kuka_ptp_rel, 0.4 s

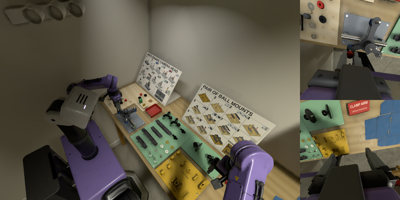R joints 170 68 41 98 56 150 142, 401 -409 228, 0 0 -100, 0 -100 0, 94. L joints 111 84 104 137 -3 -145 117, 305 282 124, 0 0 -100, 0 -100 0, 21. Torso joints 621. Base. Camera 102 -371 811, 42 57 -70, 79 -61 -2

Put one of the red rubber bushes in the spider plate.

L: PTP_REL {A1 -1.00, A2 0.68, A3 -0.33, A4 0.89, A5 -2.55, A6 1.96, A7 -1.81}
L: GRIP(17.2)
